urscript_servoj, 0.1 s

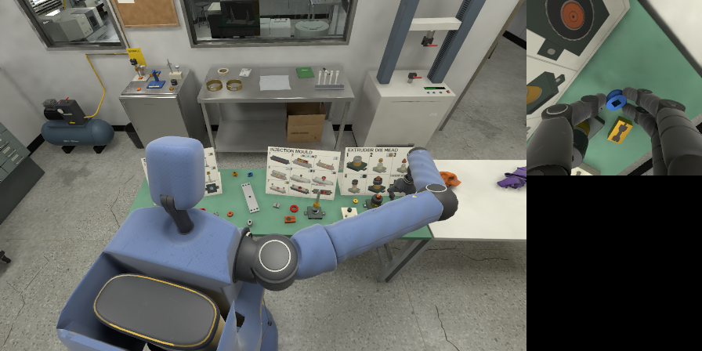R joints 97 59 -123 60 -67 16 -138, 787 -801 836, 0 -1 -100, -64 -77 0, 25, tips 0 -24 176, 15 23 177, -15 25 178. Torso joints 720. Base. Camera -201 -302 2012, 64 19 -74, 25 -97 -3
servoj([1.6945, 1.0359, -2.1541, 1.0418, -1.1754, 0.2764, -2.4041])
rq_move(213)
set_thumb([0.000, -0.024, 0.176])
set_index([0.015, 0.023, 0.177])
set_middle([-0.015, 0.025, 0.178])
set_torso([0.720])
set_base([0.000, 0.000, 0.0000])

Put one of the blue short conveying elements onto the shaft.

servoj([1.7541, 1.0637, -2.1453, 1.1109, -1.2286, 0.2479, -2.3922])
rq_move(237)
set_thumb([0.000, -0.017, 0.174])
set_index([0.015, 0.019, 0.176])
set_middle([-0.015, 0.019, 0.176])
set_base([0.000, 0.000, 0.0003])
